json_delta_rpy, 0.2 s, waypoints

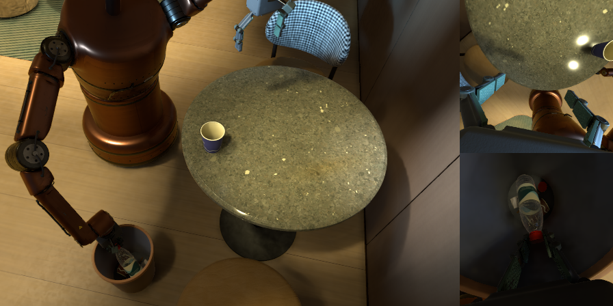R 693 -352 181, -3 0 -100, 26 -97 0, 32. L 654 313 977, -4 0 -100, 0 -100 0, 138. Camera 1369 -287 1665, -47 35 -81, 53 85 5

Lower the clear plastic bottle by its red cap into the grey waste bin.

{"right": {"position": {"x": 0.5, "y": 0.2, "z": -1.7}, "rotation": {"roll": 0.0, "pitch": -0.2, "yaw": 0.0}, "grip": 0.20}, "left": {"position": {"x": 0.0, "y": 0.0, "z": -0.1}}}
